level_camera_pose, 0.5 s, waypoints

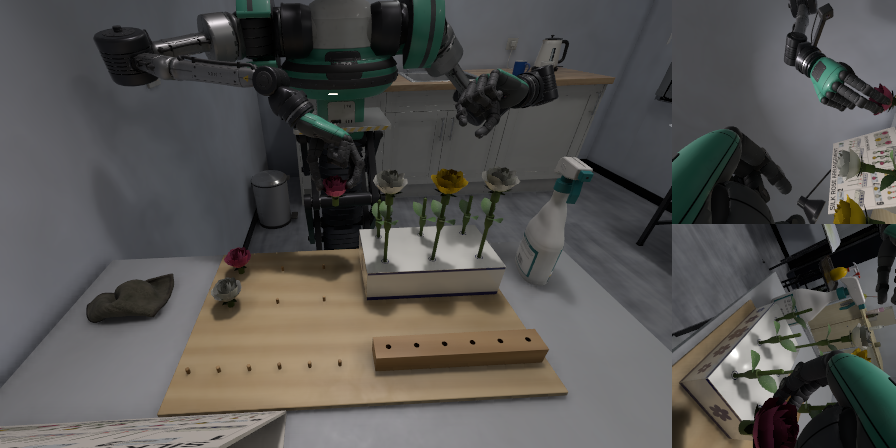R -9 271 572, 5 90 -43, 99 0 12, 43, tips 15 17 124, 24 75 126, 6 75 126, -10 42 56, -22 42 51. L 242 164 570, -45 45 -77, 83 53 -17, 10, tips 15 -29 124, 15 -65 125, 6 -43 74, -10 -40 66, -22 -39 59. Base. Camera 1272, -1 54 84, 100 3 0
R498568393505590457599500512043t500500500i500500500m500500500r500500500l500500500 L561541392455545423583553483010t500500500i500500500m500500500r500500500l500500500 B500500500

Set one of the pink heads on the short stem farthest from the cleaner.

R519562394511591459597500526028t502532491i498484497m500482495r500502499 Ll501500499
